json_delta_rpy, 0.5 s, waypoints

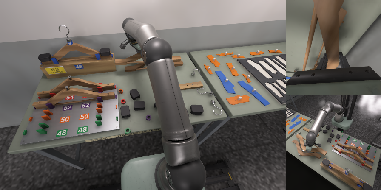R 757 28 112, 20 -29 -94, 88 48 4, 35. Base. Camera 7 138 626, 61 -10 -79, -16 -99 0

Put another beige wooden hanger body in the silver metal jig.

{"arm": {"position": {"x": -116.1, "y": 134.3, "z": 86.3}, "rotation": {"roll": 2.8, "pitch": -6.7, "yaw": -5.4}, "grip": 0.23}}
